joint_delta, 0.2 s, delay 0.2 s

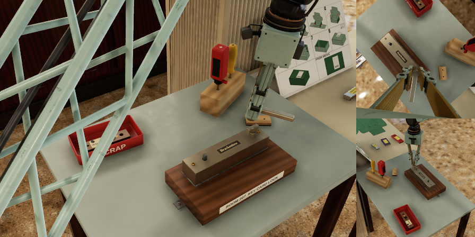R joints -24 49 77 8 59 68, 833 398 174, -12 7 -99, 74 67 -5, 22. Torso joints 152. Base. Camera 241 -161 778, 42 66 -63, 84 -54 0

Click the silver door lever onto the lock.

R465419680471368764478 B500500500
